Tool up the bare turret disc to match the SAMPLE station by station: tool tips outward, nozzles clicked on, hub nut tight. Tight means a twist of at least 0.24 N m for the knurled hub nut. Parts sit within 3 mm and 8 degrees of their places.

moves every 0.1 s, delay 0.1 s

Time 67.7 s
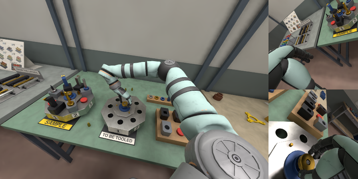C538 R498604341500600500596500471038t515514604i521565605m505565605e543540334 L408547219500600500558500419081t513510603i518411604m503410605e404543140 E464531

R502498500501446500500t498499500
R501498500500447500500i499500500e510486497
R501498500500447500500m501501500
R501499500500446500500
R501499500500447501500
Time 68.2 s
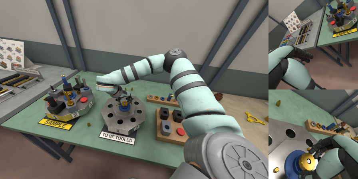C538 R498603341500600500572500569040t513513604i520566605m505566605e550531332 L408546219500600500558500419081t513510603i518411604m503410605e404543140 E464531

R502498499500447501500
R502498499500447500500
R502499500500447501500t499505500i500495500m500496500
R501499501499447501500
R501499500499447501500i500495500m500496500
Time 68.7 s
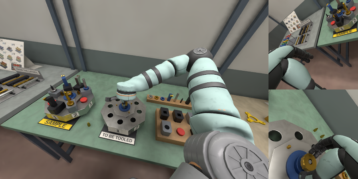C538 R498604341501600500476500597037t513515604i520564605m506565605e574531328 L407546219500600500558500419081t513510603i518411604m503410605e404543140 E464531

R502499499499447501500t500501500i500499500m500501500
R502498500499460501500t500502500i500498500m500499500
R501497500500482502500t501507499i500496499m500496499
R500498500500496501500t501512498i499493499m500493499
Rt501509498i499495499m500495499
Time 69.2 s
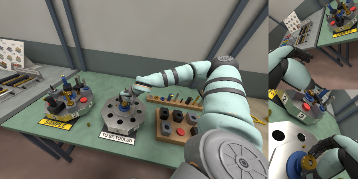C538 R498603341500600501420500560031t513519604i520562605m505564605e586534324 L407546219500600500558500419081t513510603i518411604m503410605e403543140 E464531

Rt501510498i499494499m500493499
R501499500499513500500i500494499
R501499500499535500500t501511498
R501499499500549500500
R501499499501554500500t500512498i498493499m499493498e455494516
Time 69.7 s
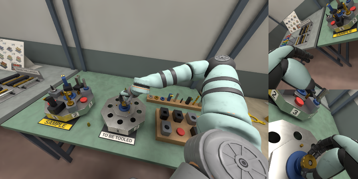C538 R498604341500600499445501584030t513520604i521561605m506563605e579533327 L407546219500600500558500419081t513510603i518411604m503410605e403543140 E464531

R501499499501555500500
R502499499501555500500
R502499499500554499500t500511497m500493498
R502499499500555499500
R503499498500555499500t499509498m500494499
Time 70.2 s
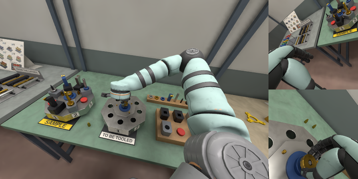C538 R498604341499600500545501589029t514520604i520561606m505563605e553532332 L408547219500600500558500419081t513510603i518411604m503410605e404543140 E464531

R503499498500554499500
R503499498500554499500t498511497
R503499497500554500500
R502499497500554500500t498511497
R502499497499554500500t497510498i499494499m500496499
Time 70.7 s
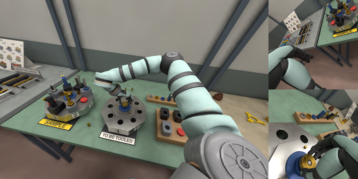C538 R498604341500600500600500506029t514519604i520561606m505561605e543538333 L408546219500600500558500419081t513510603i518411604m503410605e404543139 E464531

R502499496499554500500
R501499496500554500500e514531506
R501499497500554500500t499506499i499497500m500499500e521536505
R502499498499554501500t502501500i500501500m500501500
R503499499499530501500t503501500i500502500m500503501
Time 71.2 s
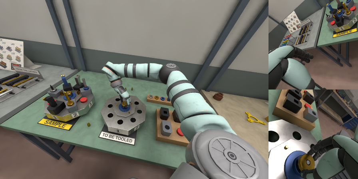C538 R498604341500600500556500417031t511517605i520561606m505559605e552555336 L408546219500600500558500419081t513510603i518411604m503410605e404543139 E464531

R503500499500485500500t503500500i500503500m500504501
R501499499500456500500t503500500i500503500m500504500
R500498499500447500500t502500500i500503500m500504500
R500498499500445500500t500498500i500504500
R501498499500445500500m500502500
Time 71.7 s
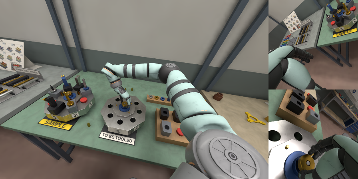C538 R498604341500600500587500452038t514514605i520564606m505565605e544543335 L408547219500600500558500419081t513510603i518411604m503410605e404543140 E464531

R502498500500445500500e495479495
R502499500500446500500t499499500
R502499500500446500500
R501498500500446500500
R501498500500447500500
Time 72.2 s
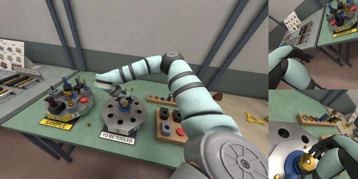C538 R498604341500600500585500553041t514512605i520567606m505566606e547532333 L407547219500600500558500419081t513510603i518411604m503410605e404543140 E464531

R501499500500447501500t499500500e531496498
R501499499500447501500i500499500
R502499500500447501500
R502498500499447501500t500505500i500494500m500495500
R502498500499447500500i500494500
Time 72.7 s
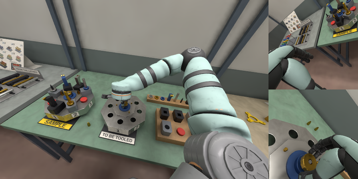C538 R498603341501600500497500600041t513512605i520566606m505566606e569531330 L408546219500600500558500419081t513510603i518411604m503410605e404543140 E464531

R502498500500447501500t500506500i500494500m500494500
R501499499499447501500t500502499i499498499m500499499
R501499499499472501500t500505499i499496499m500497499
R501498500500516502500t500509498i499494499m500495498
R500499500499545501500t501511497i499493498m500493498e469496513
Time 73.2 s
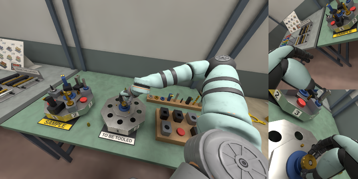C538 R498604341501600500431500572032t513519604i520562605m505564605e582534325 L407546219500600500558500419081t513510603i518411604m503410605e403543140 E464531

R500499500500555501500
R501498500500556500500t501511497i499491498m500491498
R501498500500556500500t501511498
R502498499501556500500m500492498
R502498499501556499500
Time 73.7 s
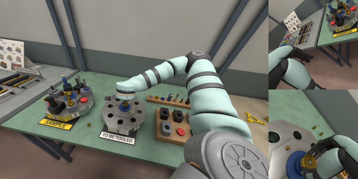C538 R498604341500600500524501597029t513520604i521561605m505562605e558531332 L407547219500600500558500419081t513510603i518411604m503410605e404543140 E464531

R502498498500557499500
R502498498500557500500
R502498498500556500500
R502498497500555500500
R502498497500555500500
